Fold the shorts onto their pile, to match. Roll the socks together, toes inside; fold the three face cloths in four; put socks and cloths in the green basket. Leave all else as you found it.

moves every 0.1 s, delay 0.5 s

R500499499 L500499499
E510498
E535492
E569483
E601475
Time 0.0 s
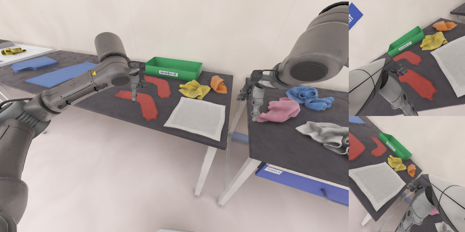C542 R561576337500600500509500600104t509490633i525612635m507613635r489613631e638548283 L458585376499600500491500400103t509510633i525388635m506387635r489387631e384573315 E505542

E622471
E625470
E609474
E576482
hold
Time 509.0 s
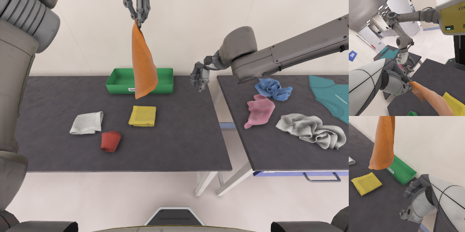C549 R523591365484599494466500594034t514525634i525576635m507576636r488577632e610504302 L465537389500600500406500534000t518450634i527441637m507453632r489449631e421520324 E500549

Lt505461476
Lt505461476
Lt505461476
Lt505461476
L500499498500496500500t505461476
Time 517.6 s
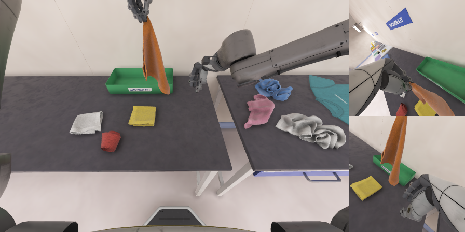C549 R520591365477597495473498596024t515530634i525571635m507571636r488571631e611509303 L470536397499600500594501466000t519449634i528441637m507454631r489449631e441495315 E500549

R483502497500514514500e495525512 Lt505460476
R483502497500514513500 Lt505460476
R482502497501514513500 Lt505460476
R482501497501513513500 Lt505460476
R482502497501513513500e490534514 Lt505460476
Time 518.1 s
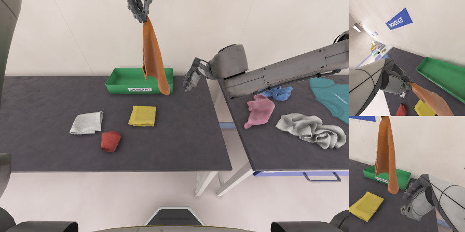C549 R510592364455589505500495600019t516534634i524569635m507569635r488571631e614522308 L470536397499600500594501466000t519449634i528441637m507454631r489449631e441495315 E500549

R482502497503514512500e486541516 Lt505460476
R482503497506514511500e482551516 Lt505460476
R482503498508514510500e476553515 Lt505460476
R482504499509515510500e472556513 Lt505460476
R482501500509515510500e468556510 Lt505460476
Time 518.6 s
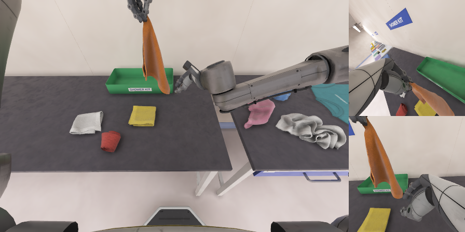C549 R501592364438576518526498597021t515532634i524570635m507570635r488571631e610535314 L470536397499600500594501466000t519449634i528441637m507454631r489449631e442495315 E500549

R481503500509514509500e465555507 Lt505460476
R481504501509514509500e462555503 Lt505460476
R481504502509515509500e460553500 Lt505460476
R481504502509515510500e458550496 Lt505460476
R481503503510515509500e458546493 Lt505460476
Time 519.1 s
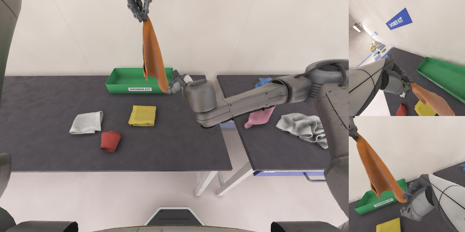C549 R492593364432560542549496587022t515532634i524570635m507570635r488571631e600559321 L470536397499600500594501466000t519449634i528441637m507454631r489449631e442495314 E500549

R482503504510515509500e457541491 Lt505460476
R482503504509514509500e457538488 Lt505460476
R482504504509513509500e459534486 Lt505460476
R484503504508512508500e463529485 Lt505460476
R488502503506510506500e469523486 Lt505460476
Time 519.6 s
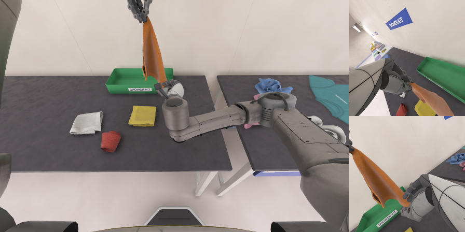C549 R483594366437541566571495570022t515532634i524570635m507570635r488571631e581586323 L470536397499600500594501466000t519449634i528441637m507454631r489449631e442495315 E500549

R492501502505507505500e477518488 Lt505460476
R495500501503504503500e487511492 Lt505460476
Lt505460476
Lt505460476
Lt505460476
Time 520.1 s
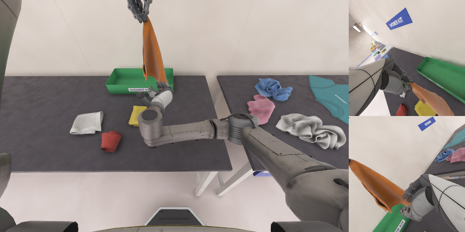C549 R475595370451520585586498550022t515532634i524570635m507570635r488571631e559605316 L470536397500600500594501466000t519449634i528441637m507454631r489449631e442495315 E500549

Lt505460476
R498500505e497504498 Lt505460476
R495501512e492508494 Lt505460476
R492502516501500500500e489510492 Lt505460476
R493502516e489509491 Lt505460476
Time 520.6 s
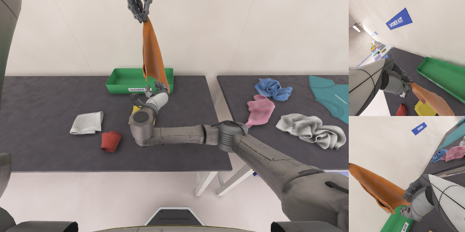C549 R473595371457514589590500544022t515532634i524570635m507570635r488571631e553610313 L470536397500600500594501466000t519449634i528441637m507454631r489449631e442495315 E500549

R495502511e492506494 Lt505460476
Lt505460476
Lt505460476
Lt505460476
Lt505460476
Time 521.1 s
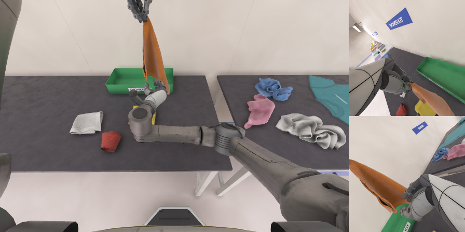C549 R471596376457514589590500544022t515532634i524570635m507570635r488571631e550612311 L470536397500600500594501466000t519449634i528441637m507454631r489449631e442495315 E500549

R498499501 Lt505460476
R494500505e492503497 Lt505460476
R491502509e486506493 Lt505460476
R490503511e486503495 Lt505460476
R489502513 Lt505460476
R490501513500500500500 Lt505460476
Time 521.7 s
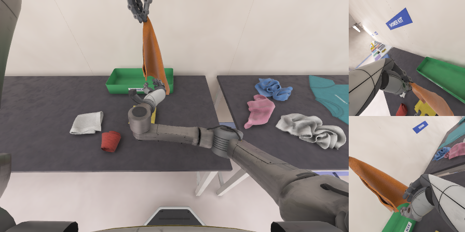C549 R470597379456514589590500544022t515532634i524570635m507570635r488571631e548614309 L470536397500600500594501466000t519449634i528441637m507454631r489449631e442495315 E500549

R492501513 Lt505460476
R494501512 Lt505460476
R496501510 Lt505460476
R497500507 Lt505460476
R499499504 Lt505460476
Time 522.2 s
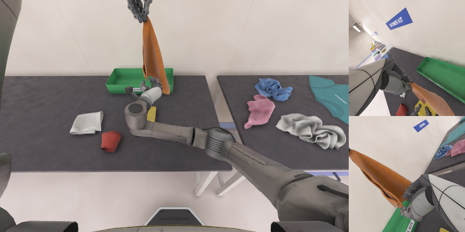C549 R465598385457514589590500544022t515532634i524570635m507570635r488571631e543615308 L470536397500600500594501466000t519449634i528441637m507454631r489449631e442495315 E500549

Lt505460476
R501499499 Lt505460476
Lt505460476
Rt500501500m500499500 Lt505460476
Rt501504500i500497500m500496500r500497501 Lt505460476
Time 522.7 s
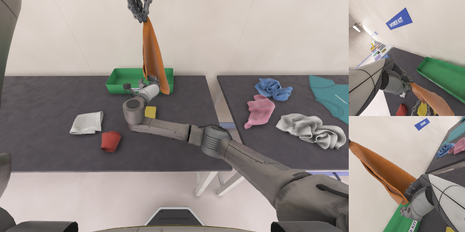C549 R462599390457514589590500544022t515532634i524570635m507570635r488571631e539612309 L470536397500600500594501466000t519449634i528441637m507454631r489449631e442495315 E500549

Rm500495500r500496501 Lt505460476
Rt501504500i500497500m500495500r500496500 Lt505460476
Rt501504500i500496500m500495500r500494500 Lt505460476
Rm500495500r500494500 Lt505460476
Rt501503500i500496500m500495500 Lt505460476
Rt501503500i500496500m500495500r500494500 Lt505460476
Rt500503500i500496500m500495500r500494500 Lt505460476
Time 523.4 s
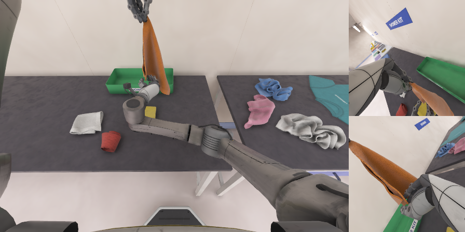C549 R462599391457514589590500544015t516535634i524567635m507566635r488568632e538612309 L470536397500600500594500466000t519449634i528441637m507454631r489449631e442495315 E500549

Rt500503500i500496500m500495500r500494500 Lt505460476
Rt501504500i500496500m500494500r500494499 Lt505460476
Rt501505500i500495500m500494499r500495499 Lt505460476
Rt501507500i500495500m500494499 Lt505460476
Rt500503499i500494499m499496498 Lt505460476
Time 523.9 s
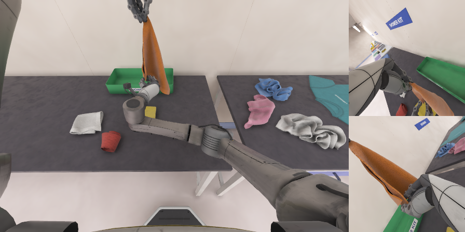C549 R462599391457514589590500544004t517540634i524562635m507559635r488560632e539612309 L470536397500600500594500466000t519449634i528441637m507454631r489449631e442495315 E500549

Ri500493499m499496498 Lt505460476
Rt502519494i498491497m499491496 Lt505460476
Rt505536485i496484492m499487493 Lt505460476
Rt507549474i494477487m498482490 Lt505460476
Rt507548474 Lt505460476
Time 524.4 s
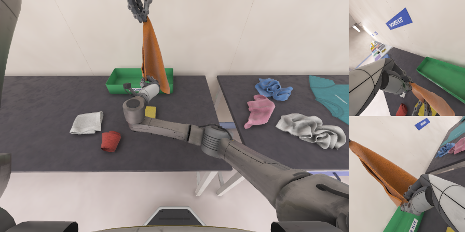C549 R462599391457514589590500544002t517539636i525558636m507557638r488552631e539612309 L470536397500600500594500466000t519449634i528441637m507454631r489449631e442495315 E500549

Rt507547474 Lt505460476
Rt507547474m497480489 Lt505460476
Rt507546474 Lt505460476
Rt507546474 Lt505460476
Rt507545474 Lt505460476
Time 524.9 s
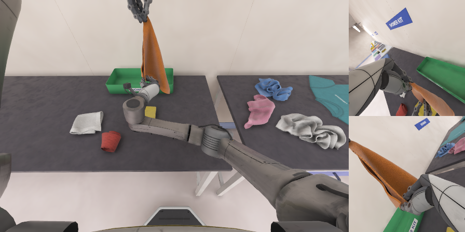C549 R462599391457514589590500544000t517541635i525554635m508558638r488552631e539612309 L470536397500600500594501466000t519449634i528441637m507454631r489449631e442495315 E500549

R502498496499499500500t506543475m499490494 Lt505460476
R508496487497496498500t506542475e514502502 L501501498t505460476
R515493476494493496500t506542475e526506501 L502502498t505460476
R522490466491490493500t506542476e536508499 L503503498t505460476
R527487462489488492500t506541476m499494496e539508498 L504504497500500499500t505460476
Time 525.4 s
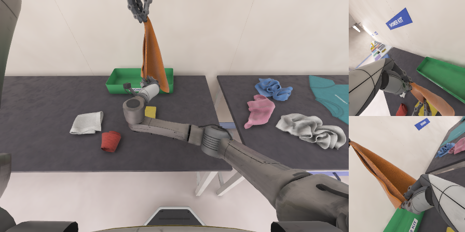C549 R462599391457514589590500544000t517544635i525556636m506549634r488552631e538612309 L470536397500600500594501466000t519449634i528441637m507454631r489449631e442495315 E500549

R530486465489487492500t506541476e541504499 L504505497t505460476
R531487471489487492500t506541476e540500501 L503506497t505460476
R533486481489487491500t506541476e540494503 L503506498499499500500t505460476
R534486490489487490500t506540476e540489505 L504506498t505460476
R537485497490487489500t505540476e542483507 L505506498500499500500t505460476
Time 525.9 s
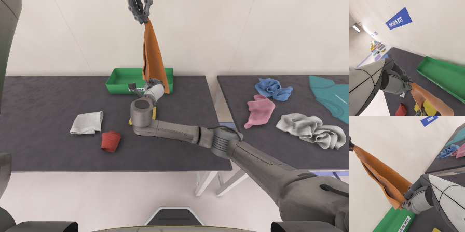C549 R468597380448526581584499554000t518546634i525557636m506545632r488552631e548615309 L470537397500600500594500466000t519449634i528441637m507454631r489449631e442495315 E500549

R538485500491487488500t505539477e543479507 L505506497t505460476
R541485502491488487500t505539477e545475505 L505506497500499500500t505460476
R542485502492488487500t505539477e546472503 L505506497500499500500t505460476
R543485503492488487500t505538477e546471501 L506507497500499500500t505460475
R543485503492488487500t505538477e544469499 L506507497500499500500t505460475
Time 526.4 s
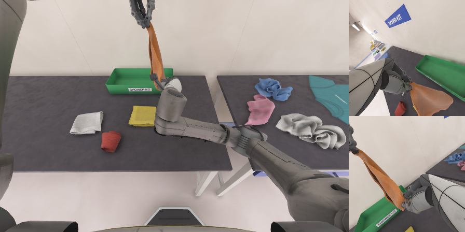C549 R484591369437549560569499572000t518547634i526558636m505544631r488552631e568614310 L472541397501600499594499466000t519449634i528441637m507454631r489449631e442496316 E500549

R541483504492488487500t505538477 L506506498500498500500t505460476
R538482505492488487500t505537477 L506506497t505460476
R534482505492488486500t505537477 L506507497t505460476
R530480506493488485500t505537477 L506506497500499500500t505460476
R527478510495489484500t505536477 L505506498500498500500t505460476
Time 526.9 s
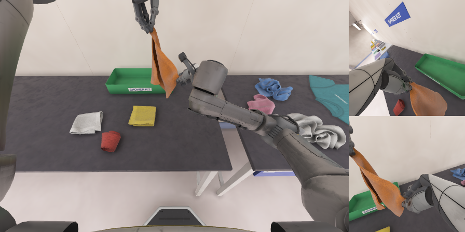C549 R506585370440571537551497586000t518549633i526558636m505544631r488552631e592601312 L475545396500600500595499468000t519449634i528441637m507454631r489449631e443498316 E500549

R526476514496490484500t505536478 L505506498t505460476
R524475519497490484500t505536478 L505506498500498500500t505460476
R523474523497490483500t505536478 L506505497t505460476
R521472526498490483500t505536478 L506505497501498499500t505460476e511503501
R519470528498490484500t505535478 L506505497t505460476e513500500
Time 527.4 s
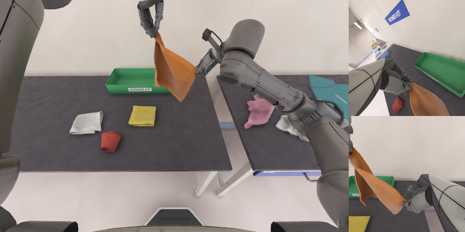C549 R525577372455588515530499595000t519550633i526559637m505544631r488552631e608583311 L479548396500600499595500470000t519449634i528441637m507454631r489449631e446500317 E500549

R516471528498491485500t505535478 L505503497500499500500t505460476e514502500
R513474526498492486500t504535478 L505503497500499500500t505460476e514504501
R509480521499494489500t504535478 L503502498t505460476e510505502
R505485514500496492500t504534479 L502501498500499500500t505460476e508506502
R502491506t504534479i493471486 L500500498t505460476e506506502
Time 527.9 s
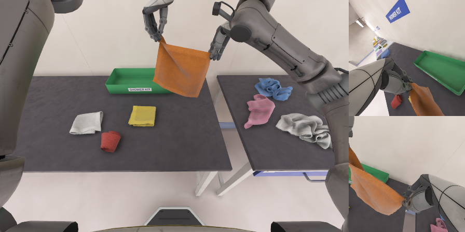C549 R538564384481598504512498599000t519551632i526560637m505544631r488552631e611563315 L482552395501600500596499473000t519449634i528441637m507454631r489449631e449501318 E500549

R500496501501499499500t504534479 Lt505460476
Rt504534479 Lt505460476
Rt504534479 Lt505460476
Rt504534479 Lt505460476
Rt504534479 Lt505460476
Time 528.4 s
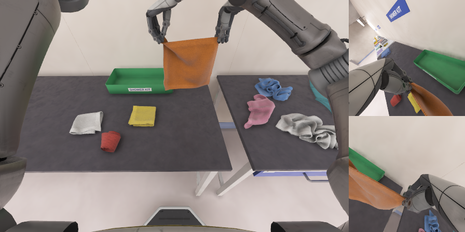C549 R545554394499600499501501600000t519552632i526560637m505543631r488552631e604548319 L485553395500600500597499474000t519449634i528441637m507454631r489449631e453501317 E500549

R498499499t504534479 Lt505460476
R497499498t504534479 Lt505460476
Rt504534479 Lt505460476
Rt504534479 Lt505460476
R499499499t504534479 Lt505460476
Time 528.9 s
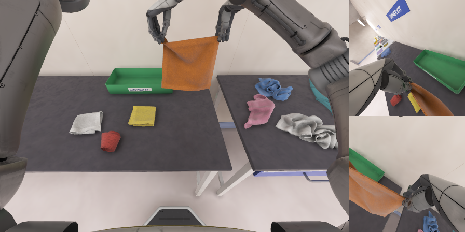C549 R545553395500600500500500600000t519552632i527560637m505542630r488552631e604548319 L485553395500600500597500474000t519449634i528441637m507454631r489449631e454501317 E500549

Rt504534479 Lt505460476
Rt504534479 Lt505460476
Rt504534479 Lt505460476
Rt504534479 Lt505460476
Rt504534479 Lt505460476
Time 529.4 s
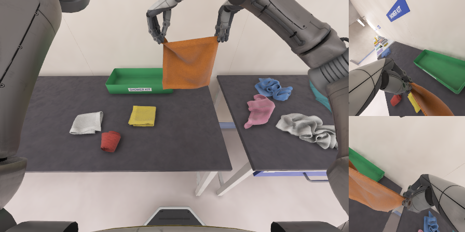C549 R545553395500600500500500600000t519552632i527560637m505542630r488552631e604548320 L485553395500600500597500474000t519449634i528441637m507454631r489449631e454501317 E500549

Rt504534479 Lt505460476
Rt504534479 Lt505460476
Rt504534479 Lt505460476
Rt504534479 Lt505460476
Rt504534479 Lt505460476
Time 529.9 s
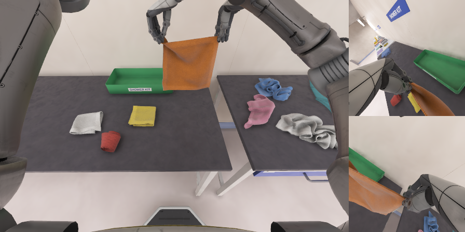C549 R545553395500600500500500600000t519552632i527560637m505542630r488552631e604548320 L485553395500600500597500474000t519449634i528441637m507454631r489449631e454501317 E500549

Rt504534479 Lt505460476
Rt504534479 Lt505460476
Rt504534479 Lt505460476
Rt504534479 Lt505460476
Rt504534479 Lt505460476
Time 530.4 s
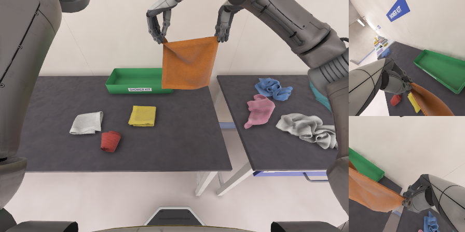C549 R545553395500600500500500600000t519552632i527560637m505542630r488552631e604548320 L485553395500600500597500474000t519449634i528441637m507454631r489449631e454501317 E500549

Rt504534479 Lt505460476
Rt504534479 Lt505460476
Rt504534479 Lt505460476
Rt504534479 Lt505460476
Rt504534479 Lt505460476
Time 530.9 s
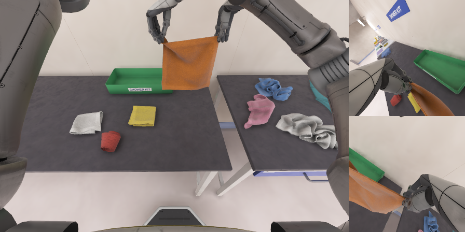C549 R545553395500600500500500600000t519552632i527560637m505542630r488552631e604548320 L485553395500600500597500474000t519449634i528441637m507454631r489449631e454501317 E500549

Rt504534479 Lt505460476
Rt504534479 Lt505460476
Rt504534479 Lt505460476
Rt504534479 Lt505460476
Rt504534479 Lt505460476
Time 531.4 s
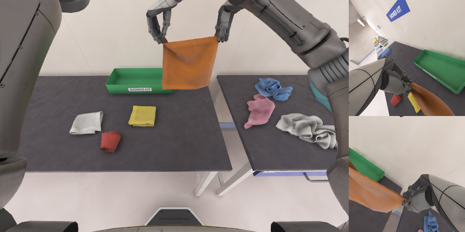C549 R545553395500600500500500600000t519552632i527560637m505542630r488552631e604548320 L485553395500600500597500474000t519449634i528441637m507454631r489449631e454501317 E500549

Rt504534479 Lt505460476
Rt504534479 Lt505460476
Rt504534479 Lt505460476
Rt504534479 Lt505460476
Rt504534479 Lt505460476
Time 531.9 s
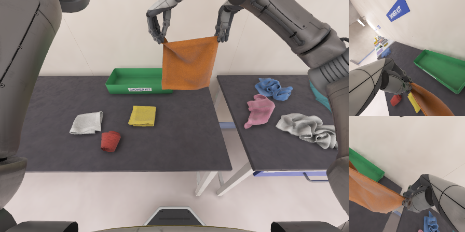C549 R545553395500600500500500600000t519552632i527560637m505542630r488552631e604548320 L485553395500600500597500474000t519449634i528441637m507454631r489449631e454501317 E500549

Rt504534479 Lt505460476
Rt504534479 Lt505460476
Rt504534479 Lt505460476
Rt504534479 Lt505460476
Rt504534479 Lt505460476
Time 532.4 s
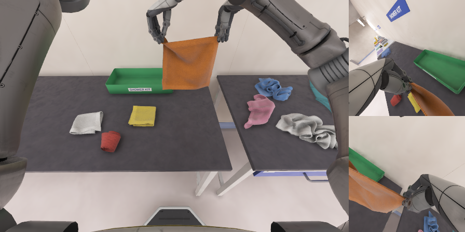C549 R545553395500600500500500600000t519552632i527560637m505542630r488552631e604548320 L485553395500600500597500474000t519449634i528441637m507454631r489449631e454501317 E500549

Rt504534479 Lt505460476
Rt504534479 Lt505460476
Rt504534479 Lt505460476
R499499503500496500500t504534479 L498499502500502500500t505460476
R498499508500492500500t504534479 L498499507500505500500t505460476
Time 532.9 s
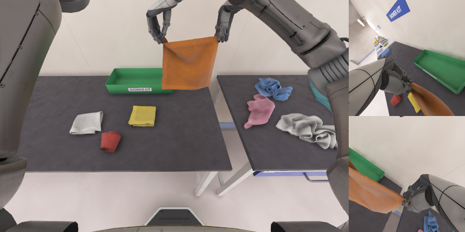C549 R545553395500600500500500600000t519552632i527560637m505542630r488552631e604548320 L485553395500600500597500474000t519449634i528441637m507454631r489449631e454501317 E500549

R498499513500489500500t504534479 L499500513501508500500t505460476
R498499515500486500500t504534479 L499500516501510500500t505460476
R498499517500484500500t504534479 L499500517501510500500t505460476
R497499517500484500500t504534479 L498499517501510500500t505460476
R497498516501485500500t504534479 L498499515501510500500t505460476
R498498514501487500500t504534479 L498499513500509500500t505460476
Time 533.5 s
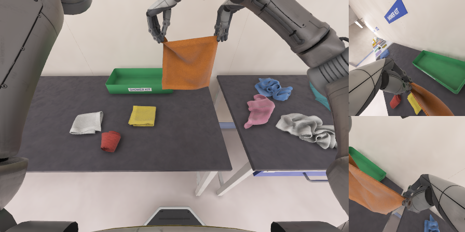C549 R544553398500600500493500600000t519552632i527560637m505542630r488552631e603548320 L485553397500600499595500470000t519449634i528441637m507454631r489449631e454501318 E500549

R498498510501490500500t504534479 L498499510501507500500t505460476
R499499507501493500500t504533479m500498499 L499499507501505500500t505460476
R499499503501496500500t504533479 L499499503501503500500t505460476
Rt504533479 Lt505460476
Rt504533479 Lt505460476
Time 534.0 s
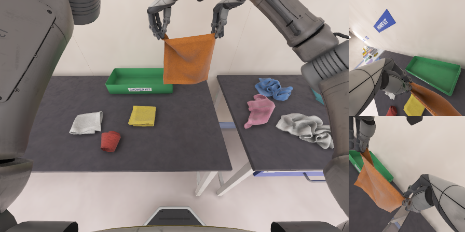C549 R544554407500600499466501594000t519553632i527560637m505541630r488552631e599547322 L485553407500600500588500453000t519449634i528441637m507454631r489449631e455506319 E500549

Rt504533479 Lt505460476
Rt504533479 Lt505460476
R499501499t504533479 L498502498t505460476
R499507499t504533479e497506501 L498508498t505460476e505512501
R499515499t504533479e497514501 L498516498t505460476e505520501
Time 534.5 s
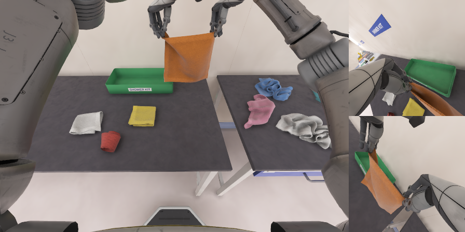C549 R544554410500600500458500591000t519553632i527560637m505541630r488552631e597546323 L485553410500600500585500448000t519449634i528441637m507454631r489449631e456508320 E500549

R499522499t504533479e497521501 L499522498t505460476e504526501
R499524499t504533479e497523501 L499523498t505460476e503527502
R499523498t504533479e497524501 L498523498t505460476e503527502
R499520498t504533479e497522502 L498521498t505460476e503527502
R498519498500499500500t504533479e496521502 L498520498500501500500t505460476e504526502
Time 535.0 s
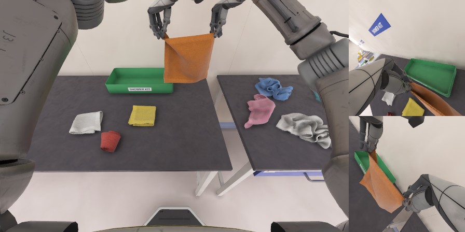C549 R544554410500600500458500591000t519553632i527560637m505541630r488552631e597545323 L485554410500600500585500448000t519449634i528441637m507454631r489449631e456507320 E500549

R498519498t504533479e496521502 L499519498t505460476e504526502
R499518498t504533479e496519502 L499518498t505460476e505525501
R499518499t504533479e497520501 L499519498t505460476e505526501
R499520499t504533479e497521502 L499520498t505460476e504527502
R499519499t504533479e497521502 L498519498t505460476e504526502
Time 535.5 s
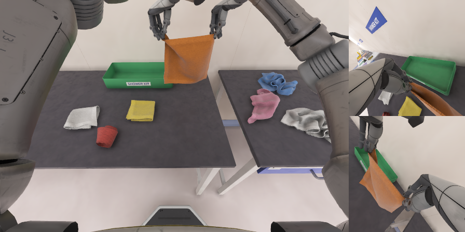C549 R544555410500600500458500591000t519553632i527560637m505541630r488552631e598546322 L485555410500600500585500448000t519449634i528441637m507454631r489449631e455507320 E500549

R499518498t504533479e496520502 L498518498t505460476e504525501
R499514498t504533479e495518502 L498515498t505460476e506525501
R499508498t504533479e495512502 L499508498t505460476e506520501
Rt504533479 Lt505460476e506512501
Rt504533479 Lt505460476
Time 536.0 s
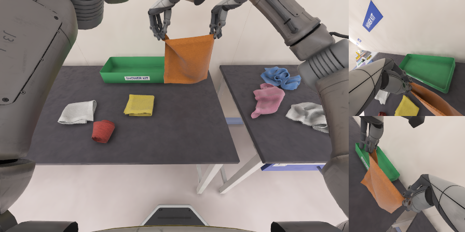C549 R544556410500600500457500590000t519553632i527560637m505541630r488552631e598545323 L485555410500600500585501447000t519449634i528441637m507454631r489449631e455507321 E500549

Rt504533479 Lt505460476
Rt504533479 Lt505460476
Rt504533479 Lt505460476
R499501497t504533479 L498501496t505460476
R498503490t504533479 L498504489t505460476
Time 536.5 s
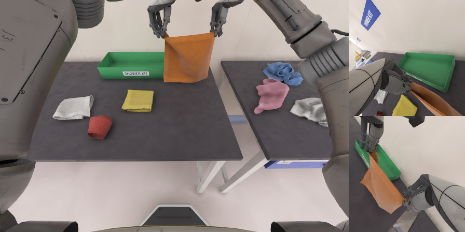C549 R544554410500600500457500590000t519553632i527560637m505541630r488552631e597545323 L485553410500600500585500447000t519449634i528441637m507454631r489449631e456507320 E500549

R498507481t504533479 L498508481t505460476
R499511474500500501500t504533479 L498512473500500499500t505460476
R499515470t504533479 L499515469t505460476
R499518470t504533479 L499518469t505460476
R499520471500500501500t504533479 L499519471t505460476e487494497
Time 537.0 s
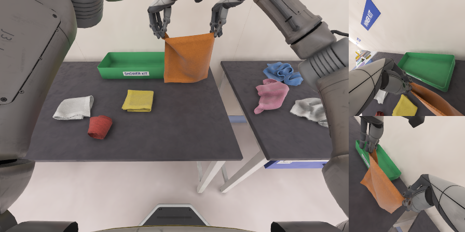C549 R544554409500600500457500590000t519553632i527560637m505541630r488552631e597546323 L485554409499600500585501447000t519449634i528441637m507454631r489449631e456507320 E500549

R499520472501500501500t504533479 L498520473t505460476e490496498
R499521472t504533479 L499521473t505460476e490498499
R498521473501500501500t504534479 L498522473t505460476e491500501
R498523474t504534479 L498523473t505460476
R499524474t504534479 L499524474t505460476
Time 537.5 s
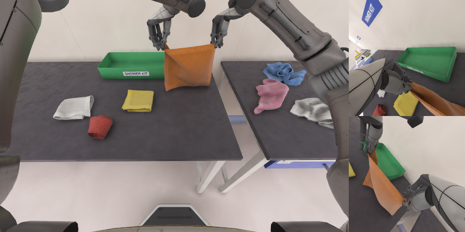C549 R544562397500600501458499591000t519553632i527560637m505541630r488552631e607553318 L485562396500600501585500447000t519449634i528441637m507454631r489449631e444501318 E500549

R499525474501500501500t504534479 L500525475t505460476
R499526475t504534479 L499526476t505460476
R499526476501500501500t504534479 L499526477t505460476
R499524479t504534479 L499524480t505460476
R499522482501499500500t504534479 L499521483t505460476
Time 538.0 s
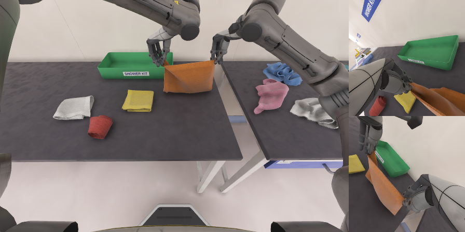C549 R543573383498600503458496591000t519553632i527561637m505541630r488552631e617563310 L485574383500600501585500447000t519449634i528441637m507454631r489449631e437498317 E500549

R499517487t504534479 L499517487t505460476e503505503
R499512491t504534479 L499512491t505460476
R499506495t504534478 L499505495t505460476
R499501498t504534478 Lt505460476
Rt504534478 Lt505460476
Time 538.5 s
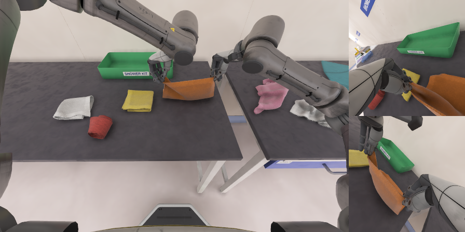C549 R544587372497600506458494591000t519553632i527561637m505541630r488552631e624572302 L485587372500600501585500447000t519449634i528441637m507454631r489449631e434500318 E500549

Rt504534479 Lt505460476
Rt504534479 Lt505460476
Rt504534478 Lt505460476
Rt504534478 Lt505460476
R500499499t504534478 Lt505460476
Rt504534479 L499500500t505460476
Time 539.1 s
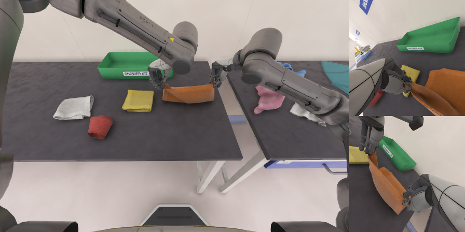C549 R543591369497600506458494590000t519553632i527561637m505541630r488552631e626576299 L485591369500600500585500447000t519449634i528441637m507454631r489449631e435501318 E500549

Rt504534479 Lt505460476
Rt504534478 Lt505460476
Rt504534478 Lt505460476
Rt504534478 Lt505460476
Rt504534479 Lt505460476
Rt504534479 Lt505460476
Rt504534478 Lt505460476
Rt504534478e505487499 Lt505460476
Rt504534478e511468497 Lt505460476
R499498499t504534478e514455495 Lt505460476
Rt504534479e511453495 Lt505460476
R499498499t504534479e508455496 Lt505460476
Rt504534478e505458495 L499499499t505460476
